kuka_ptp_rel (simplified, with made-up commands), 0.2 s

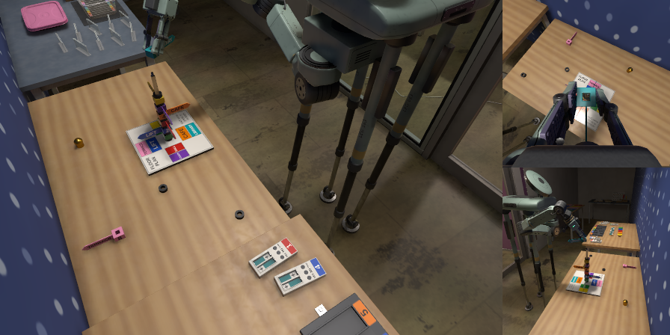R joints 102 108 -63 89 127 -86 -29, 626 -322 393, 50 28 -82, 49 -87 0, 31. Torso joints 602. Base. Camera 867 660 944, -34 -56 -76, -86 52 0

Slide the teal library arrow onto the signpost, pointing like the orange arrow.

PTP_REL {A1 -0.03, A2 -0.05, A3 -0.05, A4 -0.12, A5 -0.01, A6 -0.04, A7 -0.09}
GRIP(22.8)
SET_base({forward -11.2, left 16.6, turn_left 0.03})
